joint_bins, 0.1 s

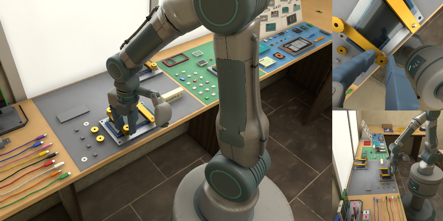R joints 10 10 131 -1 43 -103, 389 -69 60, -6 0 -100, -100 -5 6, 31. Torso joints 38. Base. Camera 22 474 760, 30 -67 -68, -88 -47 6

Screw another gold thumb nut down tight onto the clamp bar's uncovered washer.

128 128 128 124 126 88 89 128 128 128 128
